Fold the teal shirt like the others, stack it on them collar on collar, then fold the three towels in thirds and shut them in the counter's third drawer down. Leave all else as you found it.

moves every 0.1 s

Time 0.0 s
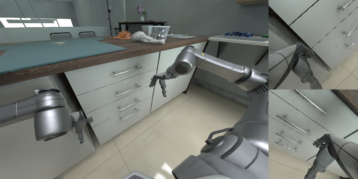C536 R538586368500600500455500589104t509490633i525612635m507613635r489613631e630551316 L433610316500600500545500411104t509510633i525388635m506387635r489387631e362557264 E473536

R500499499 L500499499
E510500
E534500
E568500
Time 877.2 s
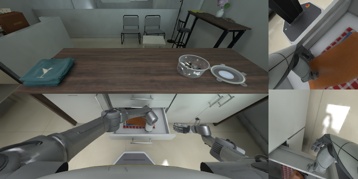C549 R602728332409517538516599493052t513517634i525585635m506585635r489585631e608630265 L531723333509581558513441580040t514477634i525421635m507421635r489421631e467620301 E500549

L500499500499501500500t500501500i500499500m500500501
L500499500498500500500i500503501m500502501
L499500501t500498501
L499500501499500501500
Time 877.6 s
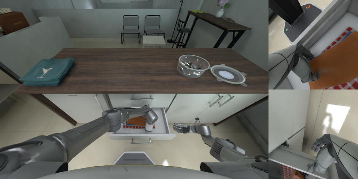C549 R602728331409517538516599493052t513517634i525585635m506585635r489585631e608630265 L531723334510582557513443581041t514478634i525421635m507420635r489420631e468620301 E500549

L500500500499500501500t500499500m500501500
L500500500498500500500
L500499500
L499499501499500500500
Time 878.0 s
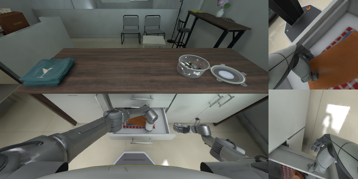C549 R602728332409517538516599493052t513517634i525585635m506585635r489585631e608630265 L532724334509583555514445582040t514477634i525421635m507421635r489420631e470620300 E500549

L500500501499501500500
L500500500498501500500
L499499500
L499499501499500500500
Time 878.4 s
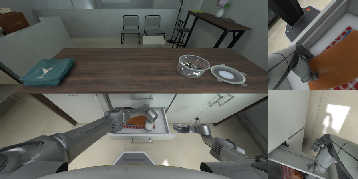C549 R602728332409517538516599493052t513517634i525585635m506585635r489585631e608630265 L532724334509584553515446583040t514477634i525421635m507421635r489420631e472619300 E500549

L499500501499500501500
L500500500498500501500
L500499500
L499499501499500500500
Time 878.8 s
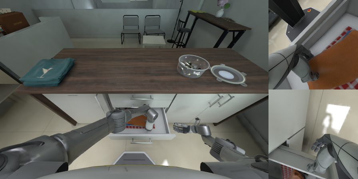C549 R602728332409517538516599493052t513517634i525585635m506585635r489585631e608630265 L532724335508586551515449584040t514477634i525421635m507421635r489420631e475618299 E500549

L500499501499500500500
L500499500499500500500
hold
hold
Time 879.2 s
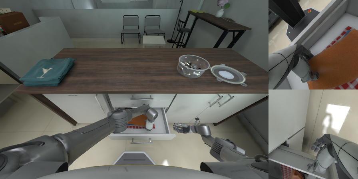C549 R602728331409517538516599493052t513517634i525585635m506585635r489585631e608630265 L532725335508587549515450585040t514477634i525421635m507421635r489420631e477617299 E500549

hold
L498500499500499500500t500502500i500498500m500498500r500498500
L497500498500497500500t499506500i500494500m500494500r500495500
L496500498500496500500t499509500i500491500m500491500r500492500
L495501498500497500500t499509500i500491500m500492500r500491500
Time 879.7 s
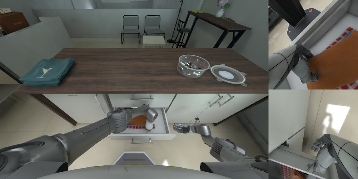C549 R602728331409517538516599493052t513517634i525585635m506585635r489585631e608630265 L531725335507587550513450586047t513481634i525417635m507417635r489417631e476618299 E500549

L496501498500497499500m500495500r500494500
L496500498500496499500
L493499498500497500500
L490499498500498500500
